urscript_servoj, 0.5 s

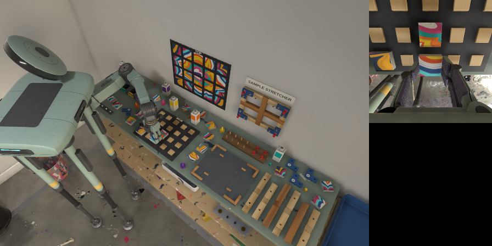R joints 46 107 83 109 72 91 -120, 126 -451 62, 0 0 -100, -59 -81 0, 49. Torso joints 606. Base. Camera -666 -728 1162, 63 7 -77, 7 -100 -4
servoj([0.8026, 1.8597, 1.4538, 1.8954, 1.2620, 1.5849, -2.0872])
rq_move(151)
set_torso([0.606])
set_base([0.000, 0.000, 0.0000])

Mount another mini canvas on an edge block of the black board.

servoj([0.8028, 1.8527, 1.4687, 1.9011, 1.2730, 1.5719, -2.0885])
rq_move(167)
set_base([0.000, 0.000, -0.0001])
